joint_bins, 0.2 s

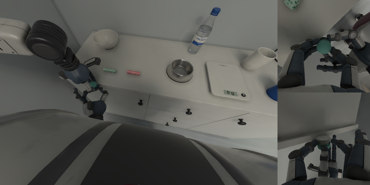R joints 27 -13 99 96 -69 59 153, 424 279 -2, 88 47 -9, -47 88 0, 35, tips 0 -26 143, 23 88 141, 0 27 145, -23 78 145. L joints 151 69 43 142 -93 -74 109, 432 290 20, 5 2 -100, -76 -65 -6, 29, tips 0 24 144, 23 -19 146, 0 -23 145, -23 -79 145. Torso joints 93. Camera 244 13 405, 45 9 -89, 20 -98 0

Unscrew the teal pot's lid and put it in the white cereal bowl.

128 128 128 128 128 128 128 80 128 125 129 128 135 123 128 130 129 128 137 123 128 128 128 128 128 128 128 29 128 128 128 128 128 128 128 128 128 128 128 128 128
